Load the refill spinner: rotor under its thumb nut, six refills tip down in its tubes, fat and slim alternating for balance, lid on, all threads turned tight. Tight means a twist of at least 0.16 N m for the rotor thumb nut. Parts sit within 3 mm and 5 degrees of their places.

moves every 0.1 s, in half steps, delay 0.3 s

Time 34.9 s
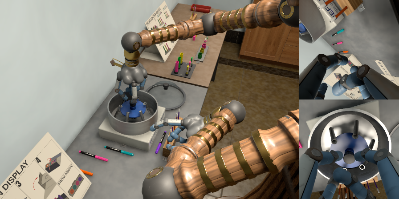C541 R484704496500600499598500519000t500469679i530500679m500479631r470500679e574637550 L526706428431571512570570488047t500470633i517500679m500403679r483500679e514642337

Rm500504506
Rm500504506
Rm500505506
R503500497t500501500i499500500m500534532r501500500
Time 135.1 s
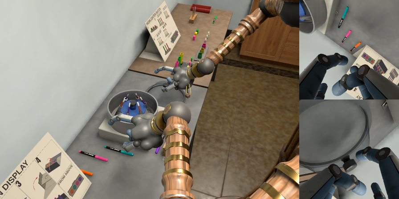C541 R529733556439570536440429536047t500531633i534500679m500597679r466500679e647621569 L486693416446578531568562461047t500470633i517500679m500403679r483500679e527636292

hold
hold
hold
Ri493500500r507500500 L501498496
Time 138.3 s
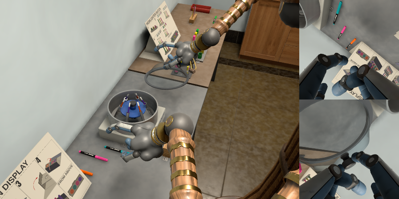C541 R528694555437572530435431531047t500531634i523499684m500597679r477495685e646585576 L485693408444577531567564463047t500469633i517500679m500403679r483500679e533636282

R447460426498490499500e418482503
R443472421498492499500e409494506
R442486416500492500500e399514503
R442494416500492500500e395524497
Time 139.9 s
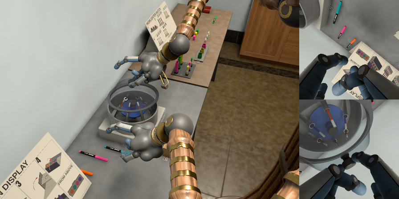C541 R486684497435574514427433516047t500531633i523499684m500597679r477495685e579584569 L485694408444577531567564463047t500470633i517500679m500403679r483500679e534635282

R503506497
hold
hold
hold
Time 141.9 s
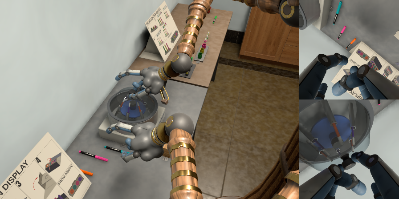C541 R486696495430569520431428510047t500531634i522499684m500597679r477495685e573598565 L486693408444577531567564463047t500469633i517500679m500403679r483500679e534635283

hold
hold
Ri507500500r493501500
Rr493503500
Ri507500500r493504500
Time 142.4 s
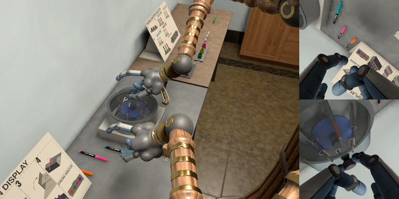C541 R486697495430568520432427509047t500531633i522500684m500597679r477496685e574599565 L485693408444577531567564463047t500470633i517500679m500403679r483500679e534635283

Ri507500500r493502500
R503498499i507500500r493501500
Ri507500499r493500499
Ri507500499r493501499
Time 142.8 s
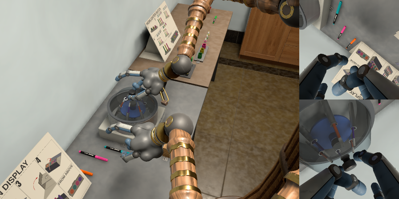C541 R486697496430568520432427509047t500531633i528500684m500597679r471498684e573600564 L485694408444577531567564463047t500470633i517500679m500403679r483500679e534635282

Ri507500499r494501499
Ri503500498r497501498
Ri500500498r500500498
Ri497500497r503500497
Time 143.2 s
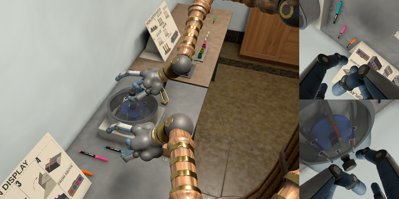C541 R486697496430568520432427510047t500531634i535500683m500597679r464499683e574600565 L485693408444577531567564463047t500469633i517500679m500403679r483500679e534635282

Rr504500497
R503496497i498500498
R508488496
R512478496
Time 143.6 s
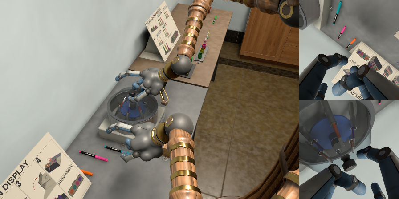C541 R486697496430568520432427510047t500531634i536500680m500597679r463500680e574600564 L485694408444577531567564463047t500469633i517500679m500403679r483500679e534635282

R519464494
R525452494e506466508
R528450510
R531454528
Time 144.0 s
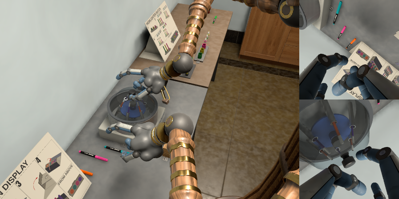C541 R487694495430568520432427510047t500531633i535500679m500597679r465500679e574599565 L485694408444577531567564463047t500470633i517500679m500403679r483500679e534635282

R532464554e558448529
R533472575e572442530
R532474583e585440530
R532474583e585440523
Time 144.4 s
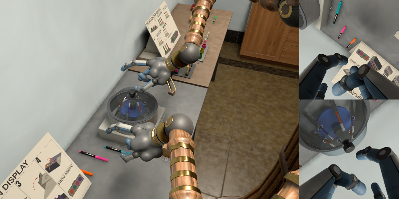C541 R493684499430568520432427510047t500531633i535500679m500597679r465500679e580590569 L485694408444577532567564463047t500469633i517500679m500403679r483500679e534635282

R531476574e577444516
R527480562e566456510
R518486545e545468505
R512490527
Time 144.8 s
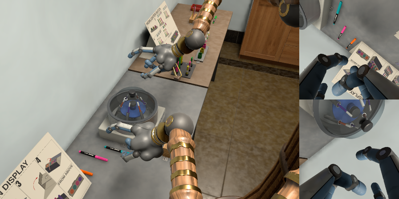C541 R500679517430568520432427510047t500531634i535500679m500597679r465500679e598577575 L485693408444577531567564463047t500469633i517500679m500403679r483500679e534635282

R507494511
hold
hold
hold
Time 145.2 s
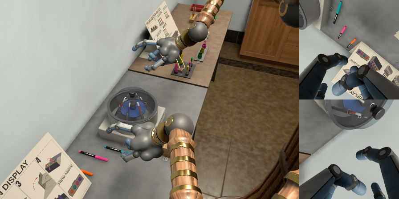C541 R503676526430568520432427510047t500531633i535500679m500597679r465500679e610570577 L485693408444577531567564463047t500470633i517500679m500403679r483500679e534635282

hold
hold
hold
hold
hold
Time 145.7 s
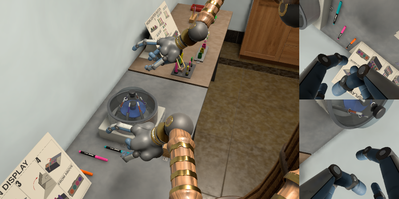C541 R504676527430568520432427510047t500531633i535500679m500597679r465500679e610569577 L485693408444577531567564463047t500469633i517500679m500403679r483500679e533635282

hold
hold
hold
hold
hold
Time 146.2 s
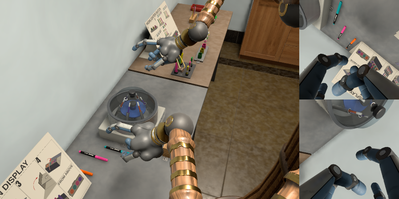C541 R504676527430568520432427510047t500531634i535500679m500597679r465500679e610569577 L485693408444577531567564463047t500469633i517500679m500403679r483500679e533635282

hold
hold
hold
hold
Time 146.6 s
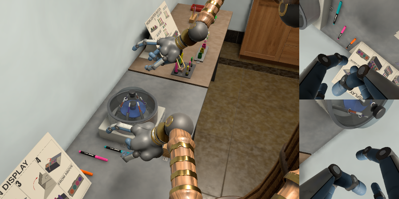C541 R504676527430568520432427510047t500531634i535500679m500597679r465500679e610569577 L485693408444577531567564463047t500469633i517500679m500403679r483500679e533635282

done
